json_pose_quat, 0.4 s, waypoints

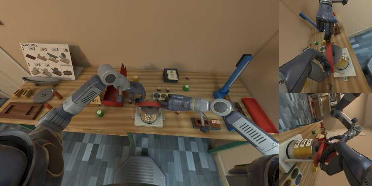R 423 -116 221, 63 32 -70, -25 95 20, 18, tips 17 29 124, 24 62 126, 6 62 125, -10 43 55, -22 42 51. L 430 43 218, 0 1 -100, -35 94 1, 19, tips 14 -29 124, 23 -64 125, 6 -62 125, -10 -43 56, -22 -42 51. Base. Camera 107 6 712, 60 5 -80, 8 -100 0
{"right": {"position": [0.423, -0.116, 0.221], "rotation": [0.357, -0.083, 0.919, 0.143], "gripper": 0.018, "thumb": [0.017, 0.029, 0.124], "index": [0.024, 0.062, 0.126], "middle": [0.006, 0.062, 0.125], "ring": [-0.010, 0.043, 0.055], "little": [-0.022, 0.042, 0.051]}, "left": {"position": [0.430, 0.043, 0.218], "rotation": [0.002, -0.176, 0.984, 0.003], "gripper": 0.019, "thumb": [0.014, -0.029, 0.124], "index": [0.023, -0.064, 0.125], "middle": [0.006, -0.062, 0.125], "ring": [-0.010, -0.043, 0.056], "little": [-0.022, -0.042, 0.051]}, "base": [0.000, 0.000, 0.000]}

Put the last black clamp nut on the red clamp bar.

{"right": {"position": [0.423, -0.116, 0.216], "rotation": [0.357, -0.083, 0.920, 0.142], "gripper": 0.003, "thumb": [0.020, 0.052, 0.116], "index": [0.021, 0.046, 0.120], "middle": [0.006, 0.052, 0.121], "ring": [-0.010, 0.043, 0.056]}, "left": {"gripper": 0.004, "thumb": [0.017, -0.056, 0.114], "index": [0.021, -0.049, 0.120], "middle": [0.005, -0.048, 0.118], "little": [-0.021, -0.041, 0.051]}}
